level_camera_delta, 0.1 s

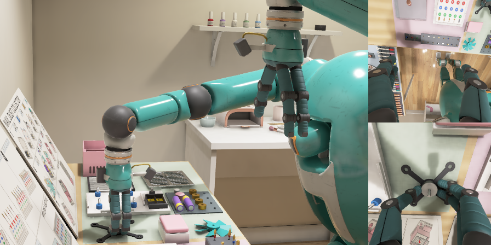R -130 464 1060, 0 100 1, 31 1 -95, 30, tips 0 -24 145, 12 24 147, -12 23 147. L 161 163 834, 0 100 0, -25 0 97, 126, tips 0 75 145, 12 -74 147, -12 -74 147. Base. Camera 481, 1 21 98, 100 -4 0

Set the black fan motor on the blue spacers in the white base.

R500496500500500500485t500512496i500490497m500491497 L500500500 B500500500
